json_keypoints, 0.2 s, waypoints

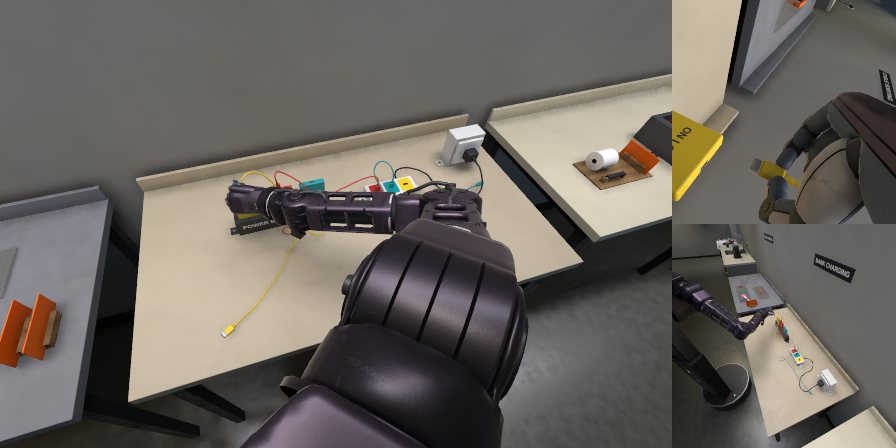R 512 -403 184, 71 -61 -35, 66 75 2, 3, tips 14 26 91, 16 46 93, 5 38 52, -9 36 46, -18 35 43. Base. Head -61 53. Camera 86 -69 718, 29 -53 -80, -88 -48 0
{"arm": {"points": [426.7, -329.7, 225.9, 504.0, -411.8, 183.4, 519.1, -394.6, 183.8], "thumb": [14.4, 26.2, 90.6], "index": [15.6, 45.7, 92.7], "middle": [5.2, 37.6, 52.4], "ring": [-8.7, 36.4, 46.3], "little": [-18.4, 35.4, 42.5]}, "base": [0.0, 0.0, 0.000], "head": [-1.071, 0.921]}

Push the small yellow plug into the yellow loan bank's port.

{"arm": {"points": [433.5, -347.2, 213.8, 516.4, -426.9, 178.0, 528.8, -411.2, 177.4], "thumb": [15.2, 38.3, 84.5], "index": [18.5, 31.9, 83.4], "middle": [5.2, 37.6, 52.5], "ring": [-8.7, 36.1, 46.3], "little": [-18.7, 35.3, 42.9]}, "head": [-1.068, 0.921]}
